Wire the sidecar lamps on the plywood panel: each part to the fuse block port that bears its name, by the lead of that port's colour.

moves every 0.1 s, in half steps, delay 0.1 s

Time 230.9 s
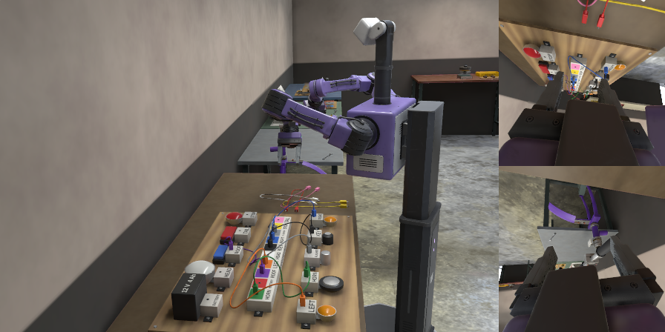C517 R567620807488582556402500479094e646578818 L533643710489578438598499481052e522573667

L489626479458498508500e510582582
L488638481454498509500e518600590
L489644482462500509500e521610575
L491638486478500507500e515612549
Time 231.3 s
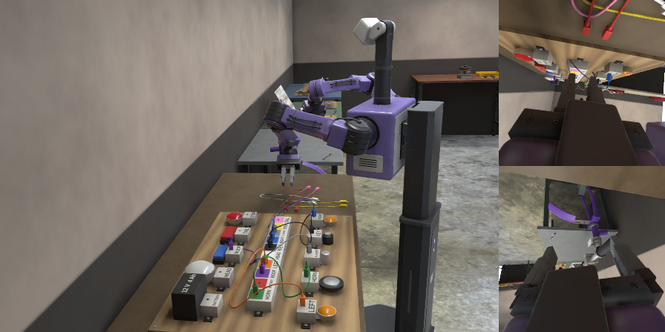C517 R566620808488582556402500479094e646578818 L531667706487558420599499483023e524589682

L494614489e508598524
L497582494499502501500e505572507
L500550497
L501526501
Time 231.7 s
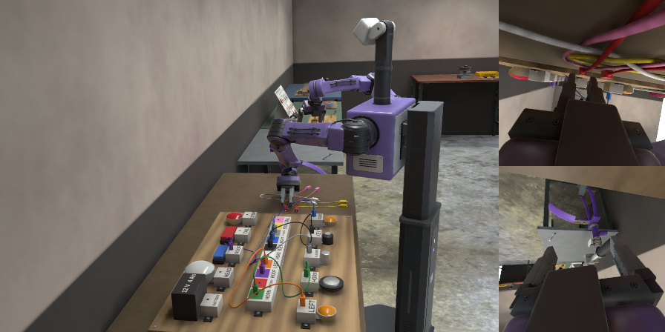C517 R566620807488582556402500479094e646578818 L530684705485554417598500483023e526603685

L501512501
hold
hold
hold
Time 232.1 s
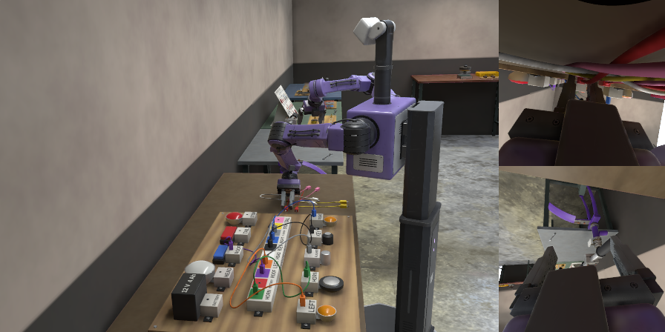C517 R566620808488582556402500479094e646578818 L530685705485554417598500482023e526605685

L500500500500500500477
hold
hold
hold
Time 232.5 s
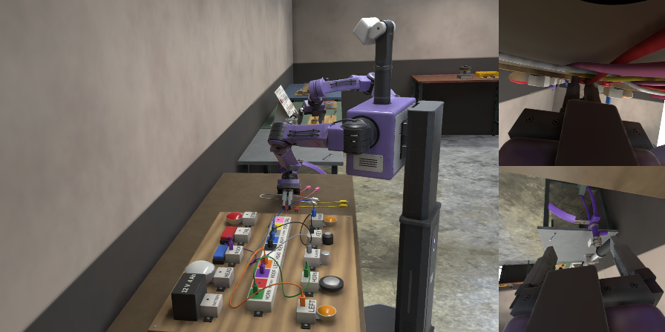C517 R566620808488582556402500479094e646578818 L530685705485554417598500482012e526605685

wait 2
L497470500503504500500
L494438500507510498500
L493394502517514499500e474410457
L497372500524514497500e471396436
L504362504538502491500e467398408
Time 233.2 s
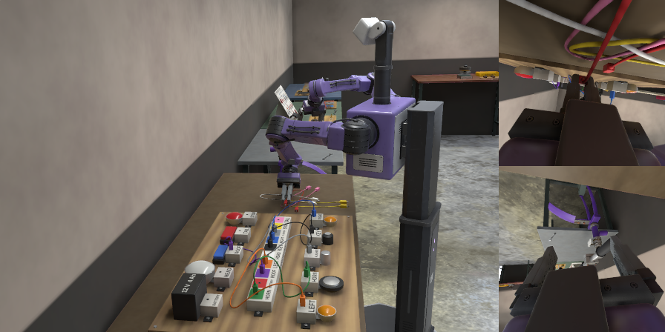C517 R566620808488582556402500479094e646578818 L530673705480560422597501476012e522592679

L512370508547488484500e468416390
L518388513557476476500e469448377
L522404517560470473500e473474375
L525412523562470473500e479496378
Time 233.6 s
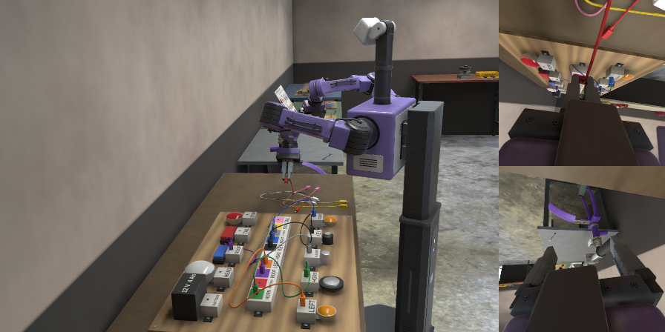C517 R566620808488582556402500479094e646578818 L532649707495585447599496485012e516580658

L525410529565470476500
L526402534567474480500
L524394538569478484500e501508401
L523384543570482491500e506506413
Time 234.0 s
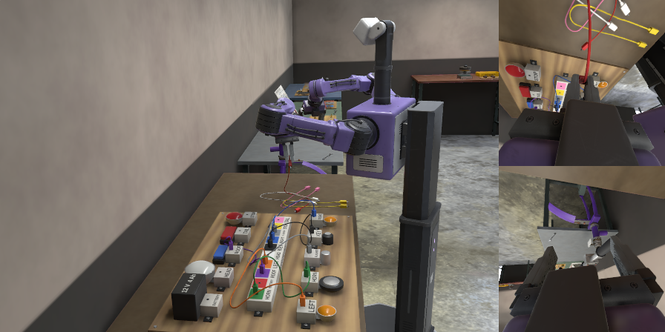C517 R566620808488582556402500479094e646578818 L536634712511598481599488497012e515580638

L522378547571484497500e509504425
L519370550570488504500e511498437
L518364552568490508500e512494451
L518358552568492511500e513490465
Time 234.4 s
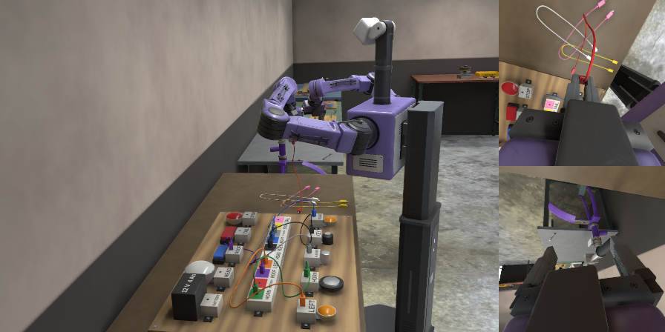C517 R566620807488582556402500479094e646578818 L540612721512596525599488500012e517580627

L515352552567492512500e511486473
L515348552561494513500e509480490
L514344550556496513500e507474507
L513342555549496512500e506464527
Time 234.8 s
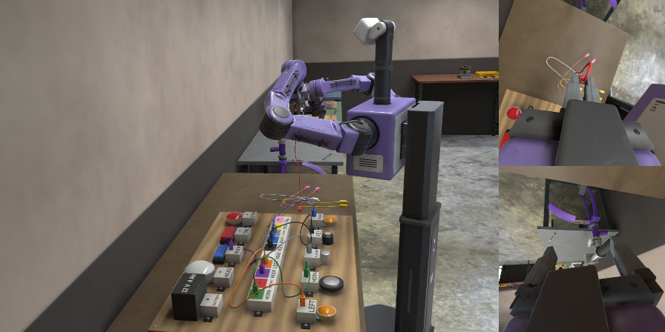C517 R566620807488582556402500479094e646578818 L543586730503579561600495501012e519576624

L510346560539496508500e505456545
L501358576528496499500e506450568
L493376591521496489500e508452586
L484394607515494481500e512456600
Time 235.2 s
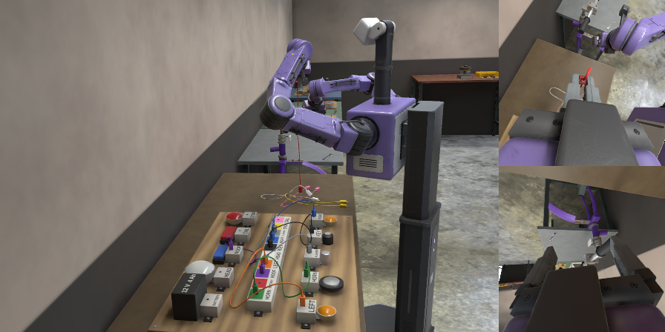C517 R566620807488582556402500479094e646578818 L545559741500564577600498502012e520568635

L477408614512492478500
L475422620509490476500
L475442623506488476500
L473492622499486475500e531486606
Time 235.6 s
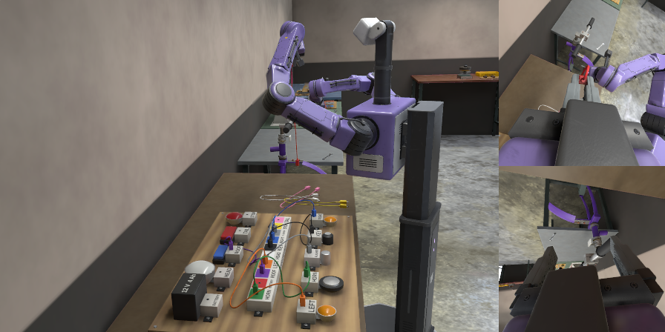C517 R566620808488582556402500479094e646578818 L541542761505559581598483506012e525560654

L473548619490486478500e525508601
L474596609482488478500e516526590
L475618599479490481500e515530584
L476628589478490480500e515536579
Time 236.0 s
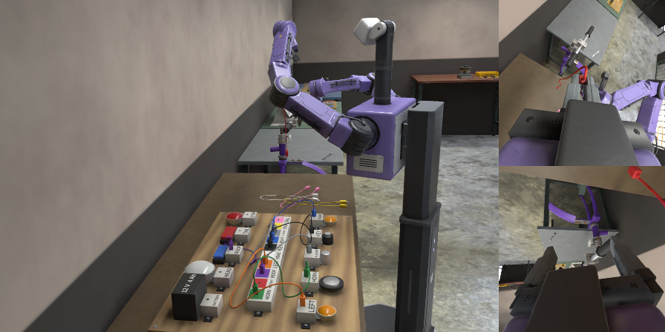C517 R566620808488582556402500479094e646578818 L537549781507563578594471515012e529562671

L477632576477492484500e516542571
L473632532477496493500e494542533
L471628479478504504500e468542487
L468608419480512517500e446538435
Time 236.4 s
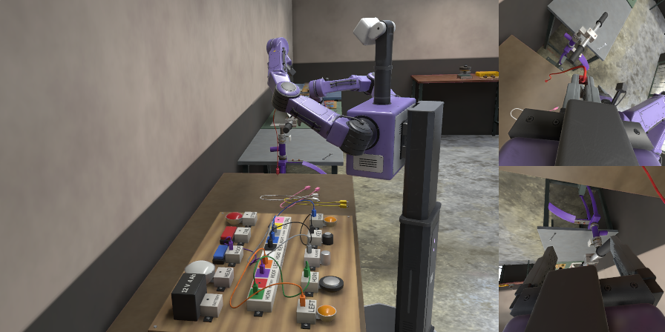C517 R567620808488582556402500479094e646578818 L533572792510572569591466523012e528570677

L467586381480520525500e443532408
L469572361482522529500e448524391
L469572358480522531500e458524386
R499502499 L468574360479520532500e469524383
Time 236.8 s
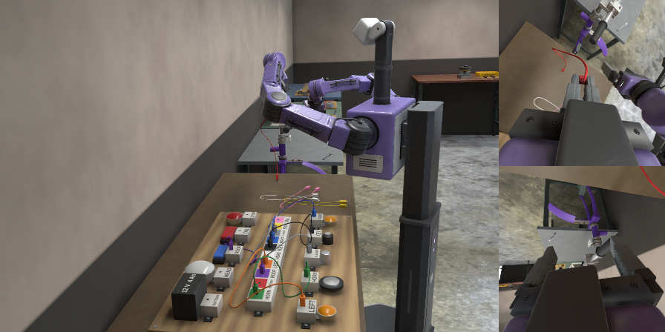C517 R566620807488582556402500479094e646578818 L526589769504580559598485514012e518575659

R493506496 L463578359477518531500e477530382
R480514487500502500500 L463580359477516528500e486530385
R464524478500504500500 L461582356477512525500e494534384
R445536466503510500500 L461584359476510521500e505530388
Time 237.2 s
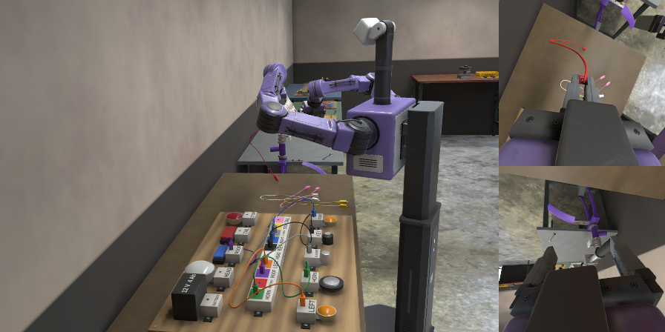C517 R564621806489582556402500480094e642577818 L520601747495586551600502506012e515581638

R430548458503518500500 L458588359474506520500e512536392
R417556449503524500500 L459592363472504515500
R410560445503530500500 L459596363471502511500
R407562442504532501500e364498430 L460598366471498506500
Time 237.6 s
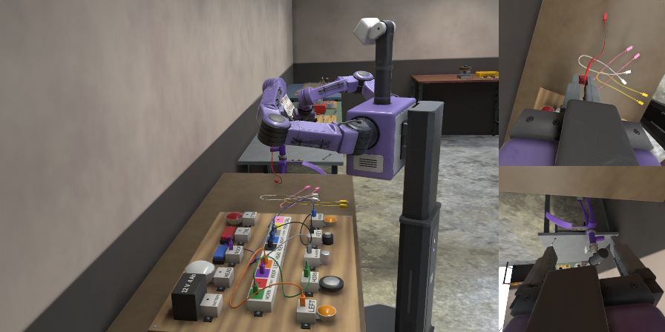C517 R552630799496581558400501491094e620574811 L513617722486591538599514501012e518587618

R408562444504532501500e369512421 L464602373469496499500
R414558446504530501500e384526422 L476620405467496489500
R420552451504524501500 L489634444466498480500
R432546459503516503500 L501630482472500474500e483532528
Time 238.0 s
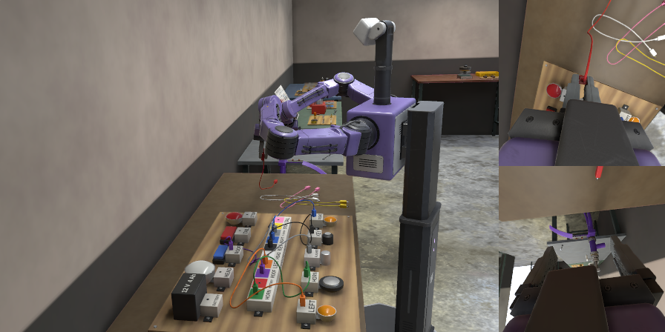C517 R535640789508579560401501511094e598577797 L508636702488597521599512500012e521593609

R445538469500510503500 L507604504479500478500e479530538
R462526479 L509560508489500485500
R478514485 L506526505
R490506491
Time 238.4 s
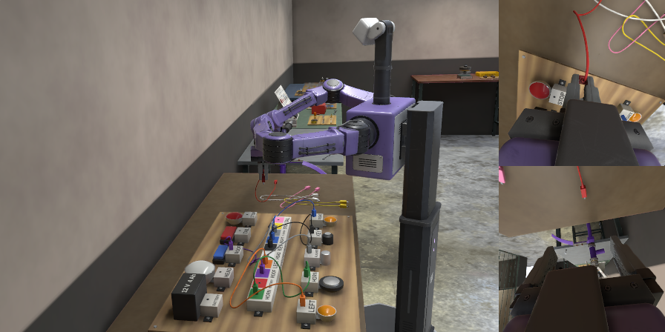C517 R526647783511579560402501518094e590581789 L508653702500600509600500499012e518597614

hold
hold
hold
R500500503
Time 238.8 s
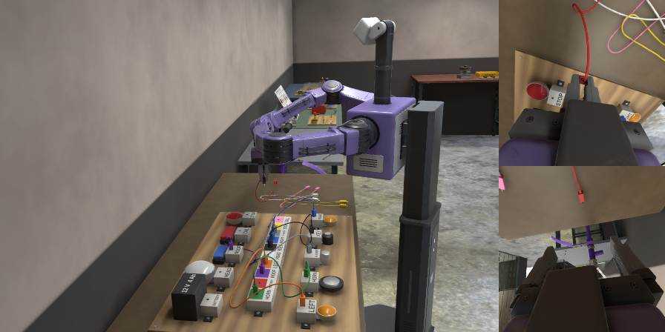C517 R525648782511579560402500517094e590581789 L508653702501600509600499499012e518597614

hold
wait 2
R501500501
hold
hold
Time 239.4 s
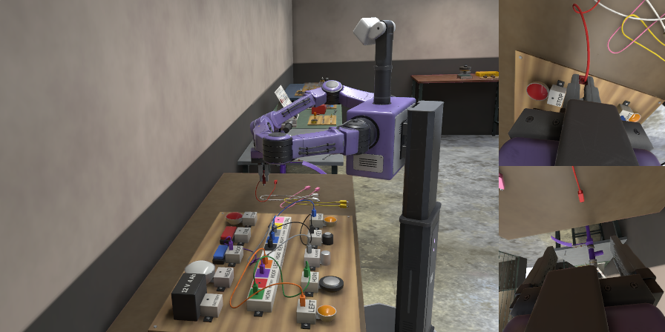C517 R525648783511579560402500517094e590581789 L508653702501600509600499499012e518597614

hold
R500516506503500500460
R499538513507500498460
R497578527524500495460e475548477
R495608538542498492471e461578459
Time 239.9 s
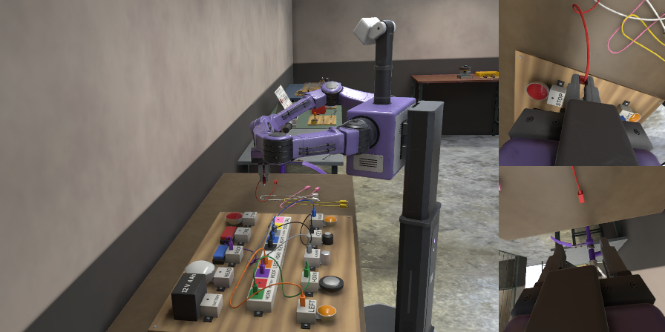C517 R525653785512576564402500518052e588585788 L509653702501600509600500499012e518597614

R495632544549496491500
R493634540545496492500
R496620529530498497500
R498596514e491578465
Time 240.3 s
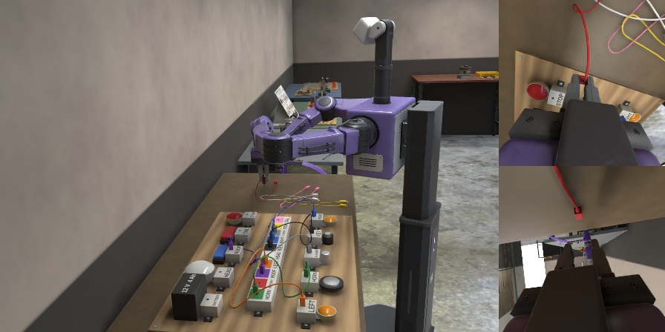C517 R524679792515555583401501517032e581603777 L508653702501600509600499499012e518597614

R500564506e501550484
R501538501e503528494
R500516500e501514499
R500506500500498500500e501504501
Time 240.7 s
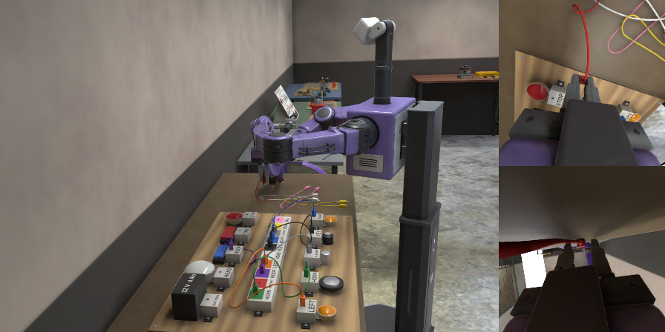C517 R524685793514554583401500516032e581610775 L508653702501600509600500499012e518597614

hold
hold
hold
R500498500500500500468
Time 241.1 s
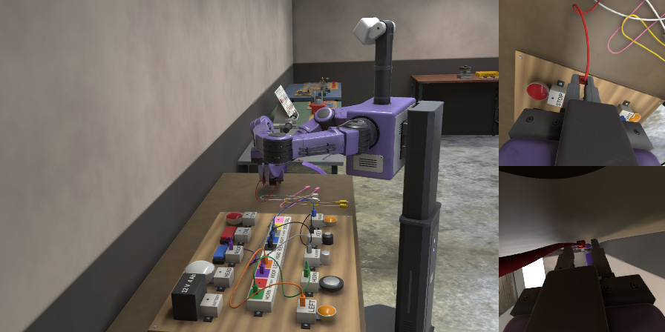C517 R524686793513554583401500516032e581610775 L508653702501600509600500499012e518597614

hold
hold
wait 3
R500486500500498500500
R500464500499494501500
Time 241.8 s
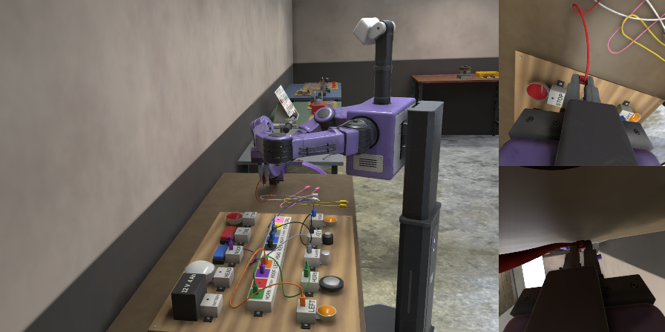C517 R524685793513554583401500516012e581609775 L508653702501600509600499499012e518597614

R499424501497488503500e513430542
R497390497492484509500e522406556
R494368486483490519500e536392562
R491364468472498531500e544396559
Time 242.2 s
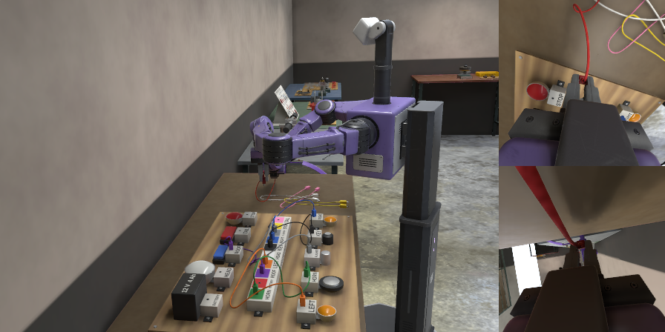C517 R523671792505557582400497508012e585595784 L508653702501600509600499499012e518598614

R490378445460508542500e545410549
R488398424451514545500e543428539 L500498500
R487422407446520545500e534452528 L499496499
R484436396444522544500e527468521 L493488496
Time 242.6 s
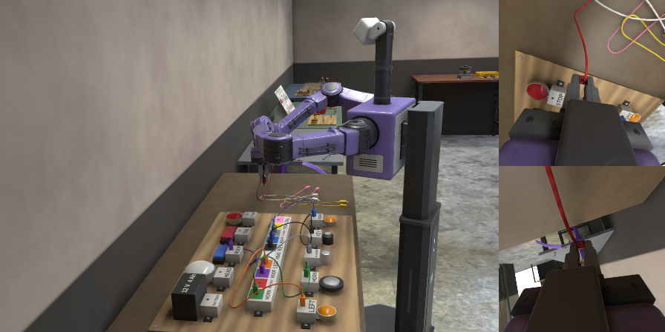C517 R522651782491575566404475515012e592581792 L508653702501600509600499499012e518598614

R483442388441526541500e519478515 L480472492
R483442382441526538500e515480508 L465456487504500501500
R484440378439528534500e510482504 L448434480510500501500
R484438372439528531500e506486500 L435416476518500501500
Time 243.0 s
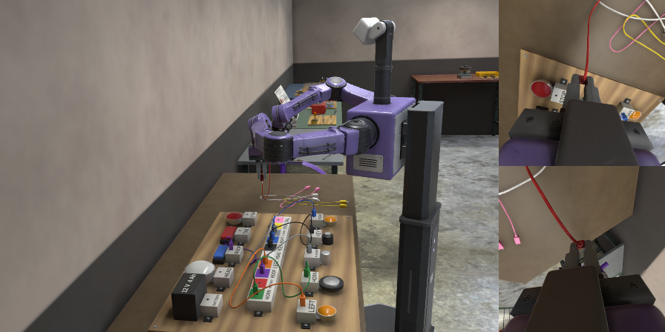C517 R519640763478589539417462541012e595577793 L504648700500599510600500499012e520596612

R484432369439530528500e501484493 L424400474524500500500
R484432366439530526500e495488487 L419396473530500500500
R482430365440532521500e491488481 L417392473531500501500
R482428362440532516500e486488474 L417392473533500500500
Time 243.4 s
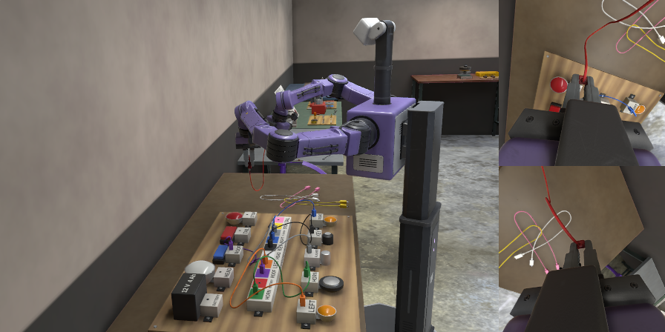C517 R516628740467594510433469568012e595574791 L491630696501597525600500499012e523593606

R482424359443530513500e481486464 L420396476530500500500
R485420356447526511500e478484456 L424402474527500500500
R485420356455518511500e475484447 L435416479518500501500
R485424365464512510500e474482439 L450432481511500502500
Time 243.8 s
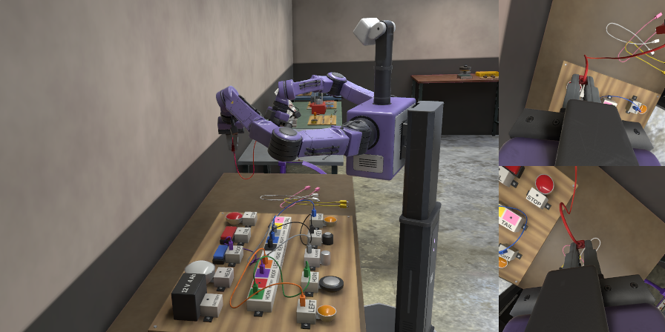C517 R513615715459590486449490585012e591571783 L477612691501591543600499499012e523591606

R488438389476504508500e479486446 L465454487
R492456423485500508500 L478472491
R495476458 L489486498
R498490485
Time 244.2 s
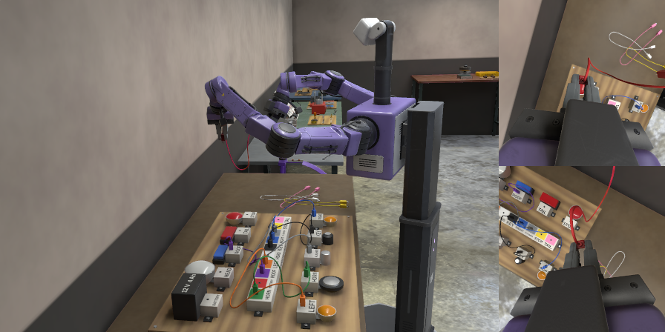C517 R510605696454585475452500588012e588568775 L470604689500589546600500498012e522589608

hold
hold
L501500499
hold
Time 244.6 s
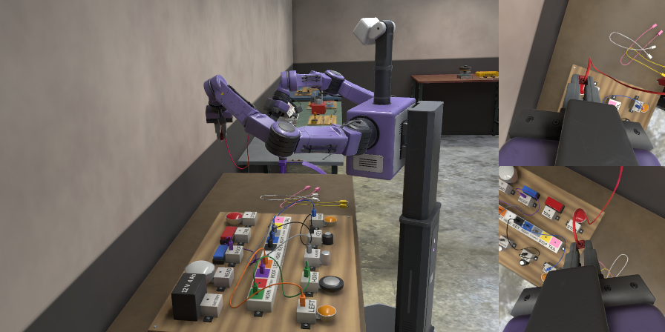C517 R510604696454585474451500587012e588568775 L470604689500589545600500498012e522589608

hold
hold
hold
hold
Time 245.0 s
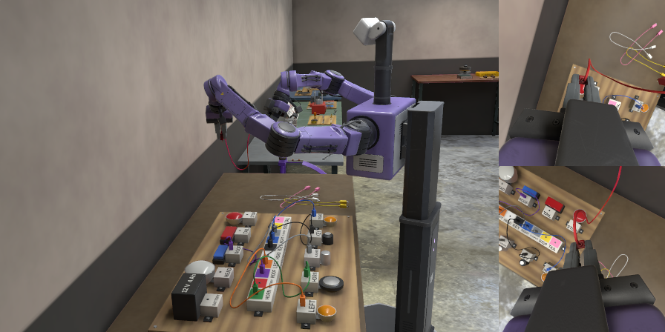C517 R510604696454585474451500587012e588568775 L470604689500589545600500499012e522589608

B500500497
B500500490
B500500480
L502500504 B500500469
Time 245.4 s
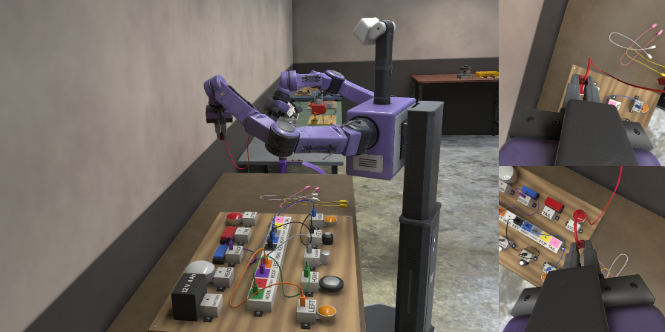C517 R510604697453585475453500588012e590568776 L470604691501589546600500497012e520589611

B500500458
R502500504 L500498506 B500500448
R502500504 L502498504 B500500439
L502498504 B500500432
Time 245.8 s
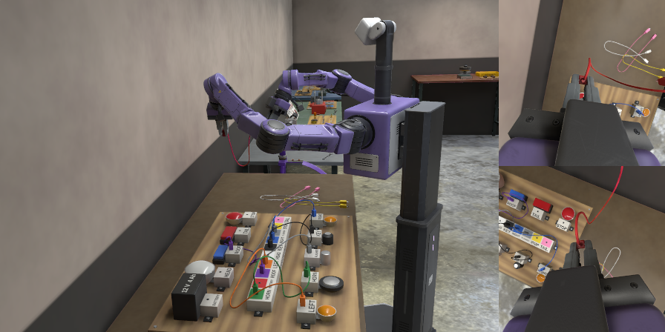C517 R513604712451585481464500593012e602568781 L472604711507589545599500485012e511589627

B500500426
B500500421
R501498501 B500500417
L501500501 B500500414
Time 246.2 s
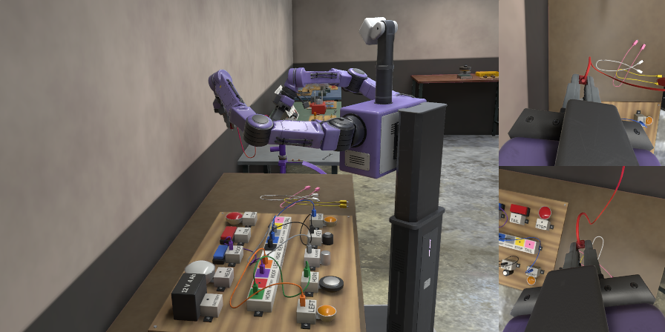C517 R521604737448585492484500599012e623568785 L481604745516589542593500464012e501589655

B500500413
B500500414
B500500416
B500500419
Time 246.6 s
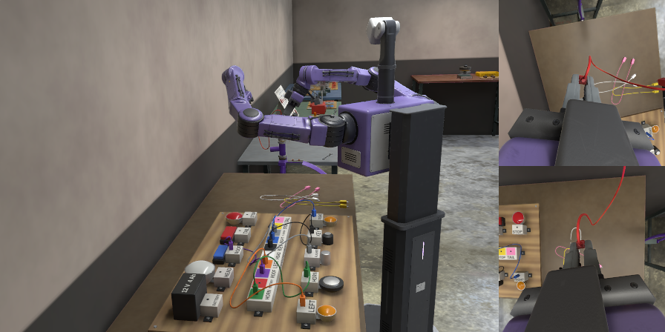C517 R536604762447585504508500600012e647568784 L499604779526589537582500443012e497589687

R501500499 B500500423
B500500430
B500500437
L499498499 B500500446
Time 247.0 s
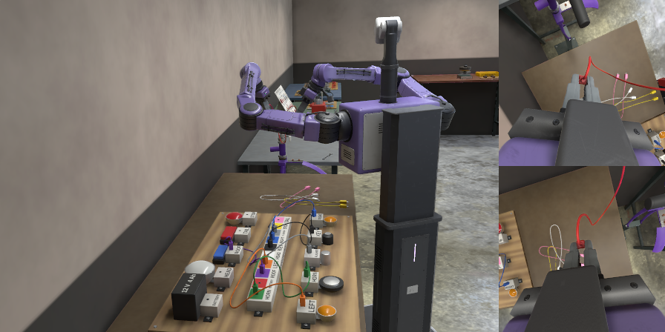C517 R554604781449585515529500596012e667568779 L521604805533589531568500427012e500589714

L497498497 B500500455
R497500497 B500500465
B500500475
L497500497 B500500486
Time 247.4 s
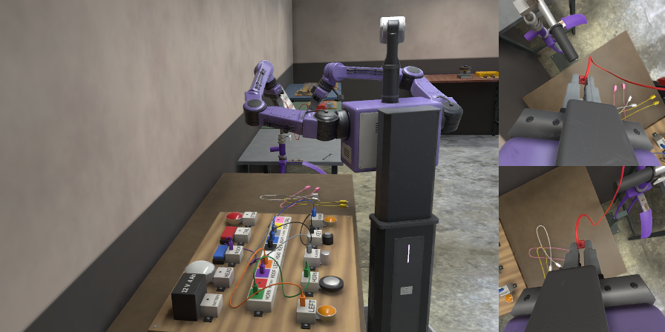C517 R566604789451585521540500591012e676568775 L536603817536589527559500419012e503589728

R499498499 L496500496 B498500496
B492500500
B483500501
R500498494 B473500500
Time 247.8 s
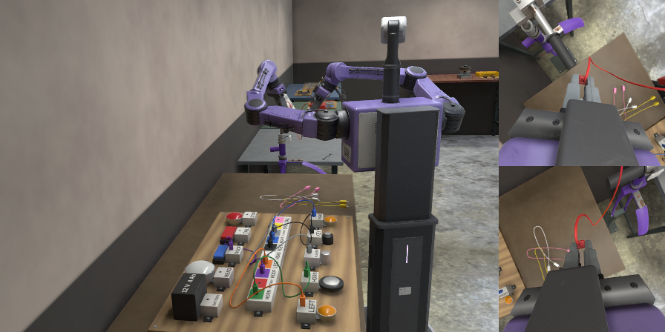C517 R567604789452585522542500591012e677568771 L538604817537589526558500418012e504589726

B463500500
B455500500
B447500500
B441500500
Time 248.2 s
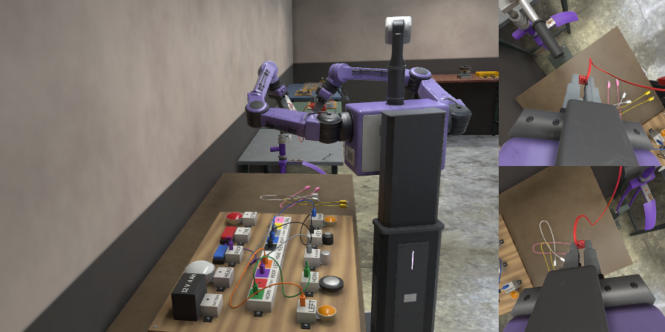C517 R569604770452585522542500591012e678568754 L540604799537589526558500418012e505589709

B435500500
B431500500
B428500499
B426500499
